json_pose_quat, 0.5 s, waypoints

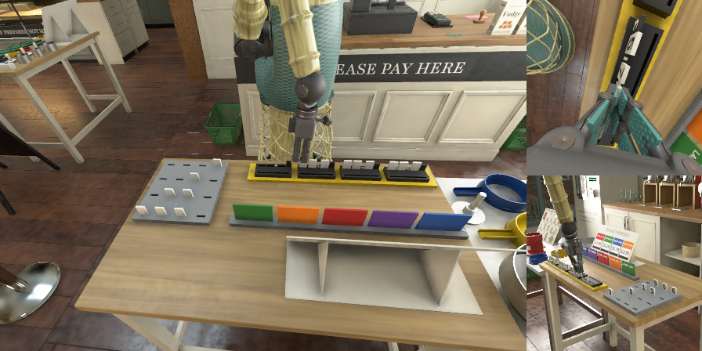R 592 -62 867, 10 -8 -99, 99 -13 11, 5. Base. Camera 1239 -171 1408, -72 -2 -69, 2 100 -6
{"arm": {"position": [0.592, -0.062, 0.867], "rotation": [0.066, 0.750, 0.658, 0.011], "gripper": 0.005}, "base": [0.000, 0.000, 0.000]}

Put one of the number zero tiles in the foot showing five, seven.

{"arm": {"position": [0.590, -0.057, 0.864], "rotation": [0.031, 0.751, 0.659, 0.006], "gripper": 0.000}, "base": [0.000, 0.000, -0.001]}
